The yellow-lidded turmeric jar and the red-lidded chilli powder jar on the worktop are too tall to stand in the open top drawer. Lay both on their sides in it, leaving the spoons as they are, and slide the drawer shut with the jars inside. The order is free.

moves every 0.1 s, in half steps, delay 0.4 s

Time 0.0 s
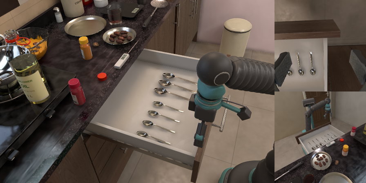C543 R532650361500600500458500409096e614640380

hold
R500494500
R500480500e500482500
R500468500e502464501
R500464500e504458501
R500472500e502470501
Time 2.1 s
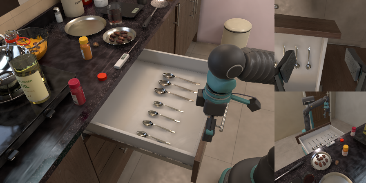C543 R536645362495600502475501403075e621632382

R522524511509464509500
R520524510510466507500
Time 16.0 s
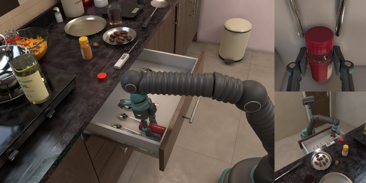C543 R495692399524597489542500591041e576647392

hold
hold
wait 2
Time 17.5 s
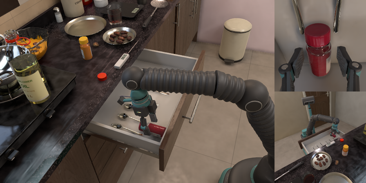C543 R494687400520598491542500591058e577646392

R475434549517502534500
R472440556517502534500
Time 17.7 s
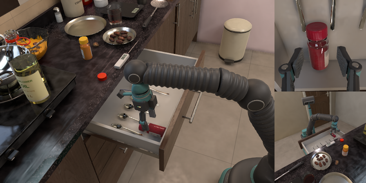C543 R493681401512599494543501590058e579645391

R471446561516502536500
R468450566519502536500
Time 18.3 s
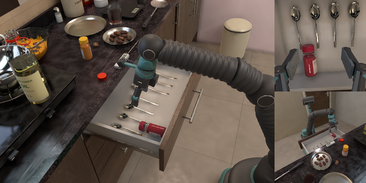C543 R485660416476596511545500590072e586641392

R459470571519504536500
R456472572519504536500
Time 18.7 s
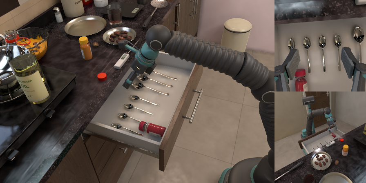C543 R477651430454585524546500589072e590640394

R450482570520502534500
R447484568520502534500
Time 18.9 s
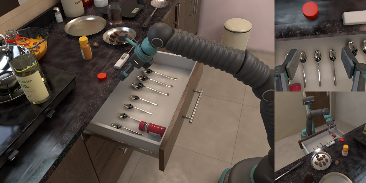C543 R473648438444577530547500588072e592639395

R444488565519502536500
R442492564519502536500
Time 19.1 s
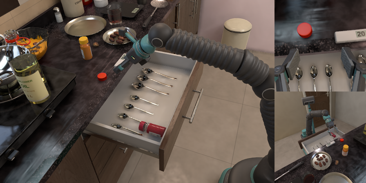C543 R468645446435567535547500588072e592639397

R440494560518502533500
R442496554516502529500
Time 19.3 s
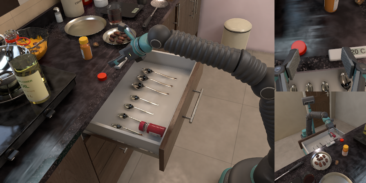C543 R463643453428557540548500588072e591640398

R445498547514502525500
R453498535512502518500
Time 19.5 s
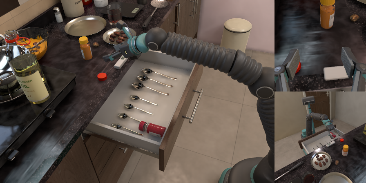C543 R457641460422544544549500587072e589641400

R463500528508502513500
R477500518504502508500
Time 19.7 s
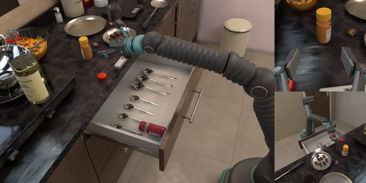C543 R451640466418532547549500587072e586643403

R487502511502500504500
R494500505500500503500
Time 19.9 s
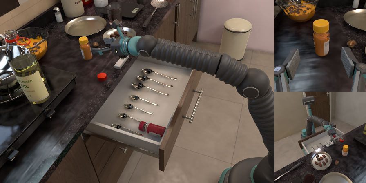C543 R445639471415522549550500587072e581646405

hold
R500500500
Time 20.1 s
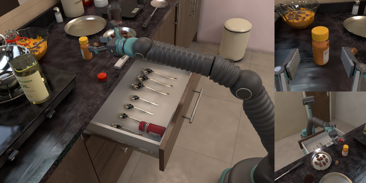C543 R441639474415517550550500586072e577649407

hold
hold
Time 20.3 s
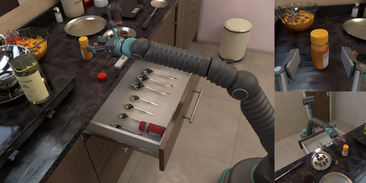C543 R440640475415515550551500586072e576650408

R493506503
R485514507
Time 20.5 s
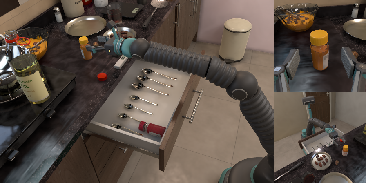C543 R439639476415514550551500586072e575650408

R471528514
R462534519502500501500
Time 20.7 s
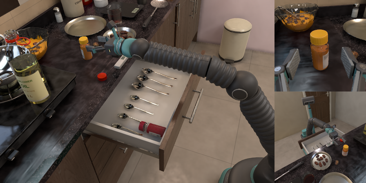C543 R439640476415514550551500586072e575650408

R459534523
R463522521502500501460
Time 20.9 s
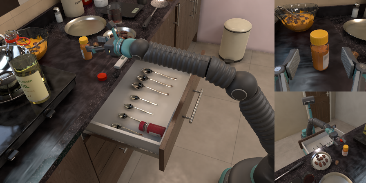C543 R438640476415514550551500586072e575650408

R473512517500500500460
R482506512500500500460
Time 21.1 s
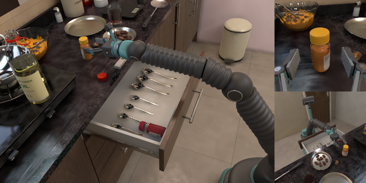C543 R435644478415514550551500586072e572653410

hold
R497502500500500500460
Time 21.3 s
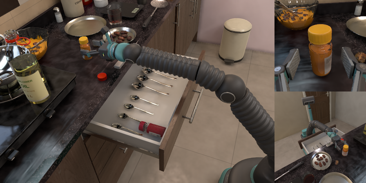C543 R431647480415514550551500586072e568657412

R500500500500500500460
R500500500500500500490
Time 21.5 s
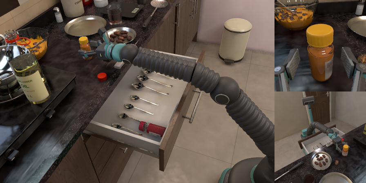C543 R428648482415514550551500586072e564660414

R500500500500500500490
R500500500500500500490
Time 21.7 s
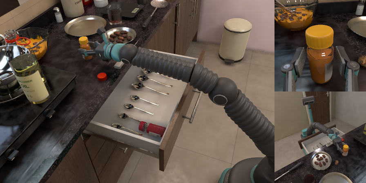C543 R427648482415514550551500586044e563662414

hold
hold
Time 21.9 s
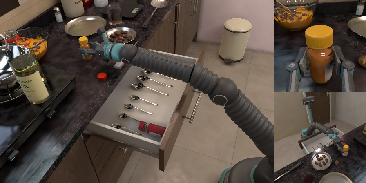C543 R427648482415514550551500586042e563662414

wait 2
R504496498
R506490495500500497500
R515478489496500492500
R524468483494500488500
R540462472490500483500
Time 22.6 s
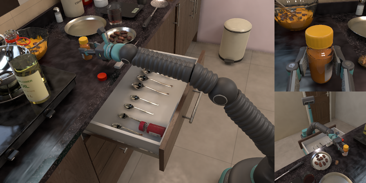C543 R427648482415514550551500586042e563662414

R552464461485500477500
R565466450481500472500
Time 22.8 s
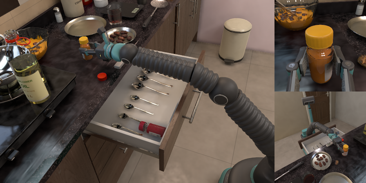C543 R428648482415515550551500586042e563661414

R573476446482500467500
R576488441480500466500
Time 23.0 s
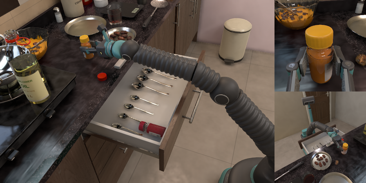C543 R430644480415519550551499586042e564660413

R579498441478500465500
R579508441479500463500
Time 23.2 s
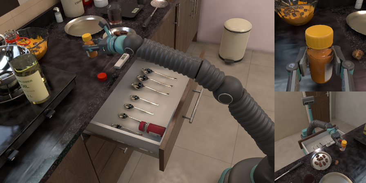C543 R436641476417528549551500586042e567657412

R579514441479500463500
R579522441478500465500
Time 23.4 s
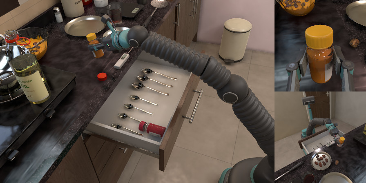C543 R443638470421541546551500586042e570654409

R579528441478500465500
R578534442479500463500
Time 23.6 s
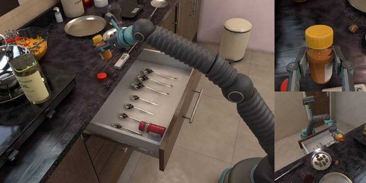C543 R451638464427554543551500586042e573651407

R575540446479502463500
R574548447479502463500
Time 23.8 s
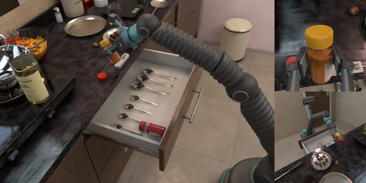C543 R460639458435565538551500586042e575649405

R572554448478500465500
R566560452478500465500
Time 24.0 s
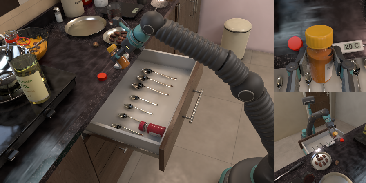C543 R468642452443575533550500586042e579647403

R564564455479500463500
R559570459479500463500
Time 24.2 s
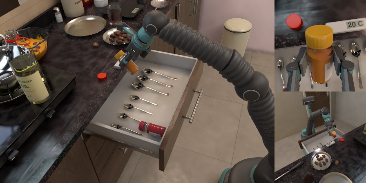C543 R476646446454584527551500586042e582645402

R554576462478500465500
R546578469482502467500
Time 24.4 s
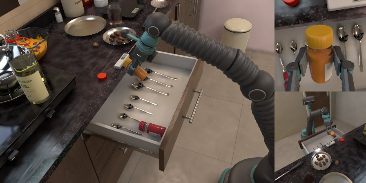C543 R483651440464591521551500586042e585643400

R540578475482502470500
R532576479486500475500
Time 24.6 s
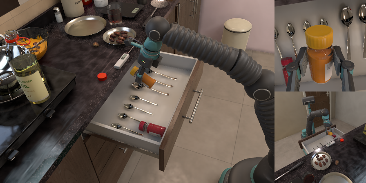C543 R490658435476596514551500586042e587642399

R526568484488500479500
R520554490490500486500
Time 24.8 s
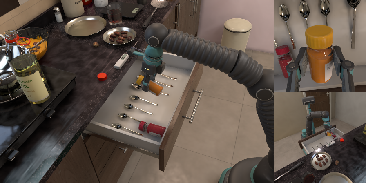C543 R496666431488599507550500586042e589641398

R513542495494500491500
R508526496498500496500
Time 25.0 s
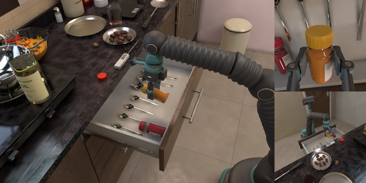C543 R500674428499600501551500586042e589641398

R503514495500500497500
R501506498
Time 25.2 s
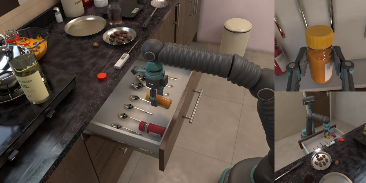C543 R503681426507600496551500586042e589641398

hold
hold
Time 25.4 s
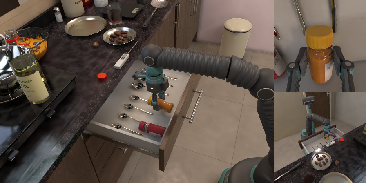C543 R505686426510599494551500586042e589641398

hold
R502500501
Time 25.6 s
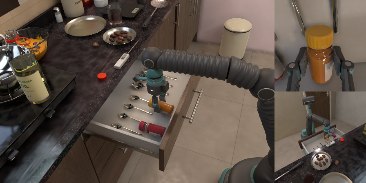C543 R505688425511599493551500586042e590640398

R503504500
R503506500
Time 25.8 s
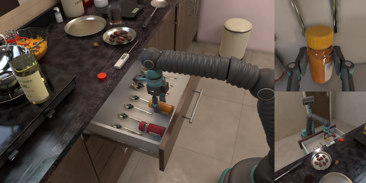C543 R505688425512599493551500586042e590641398

R501506498
R503506500
R503506500
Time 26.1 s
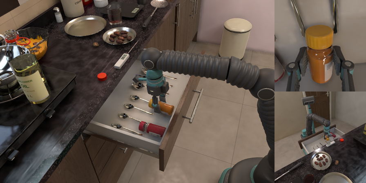C543 R506689425512599493551500586042e590640398

R503506500
R501506498
